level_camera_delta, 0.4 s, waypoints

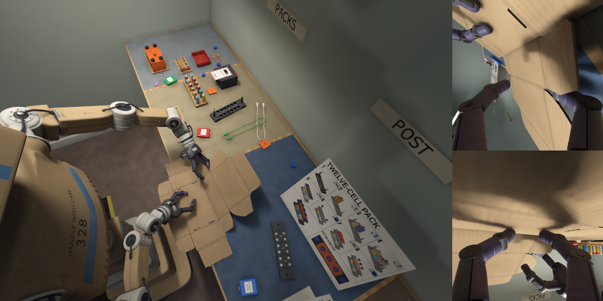R -138 1003 331, 53 58 62, -76 1 65, 33, tips 0 -25 146, 0 24 146. L -64 957 430, 50 47 -73, 46 57 68, 50, tips 0 34 146, 0 -33 147. Base. Camera 1869, 3 86 50, 100 -3 0

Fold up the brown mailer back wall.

R498509497498499502507t500499500i500506501 L474494489522530480485t500494499i500500500 B500500500
